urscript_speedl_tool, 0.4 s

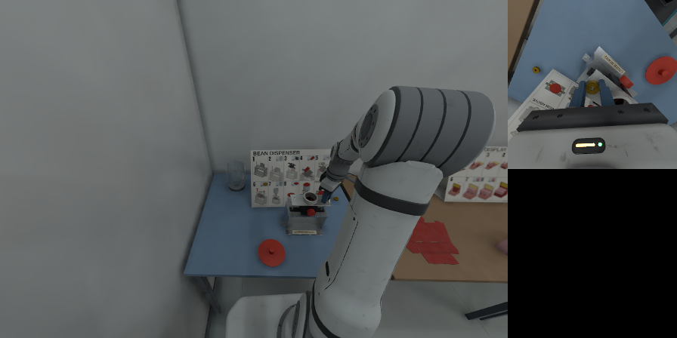R 301 539 470, 1 100 0, -73 0 -68, 24. Base. Camera 728, 0 63 78, 100 0 0

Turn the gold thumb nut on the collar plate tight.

speedl(in_tool([0.001, 0.002, 0.000, 0.00, 0.00, 1.79]), a=5)
rq_move(176)
set_base([0.000, 0.000, 0.000])
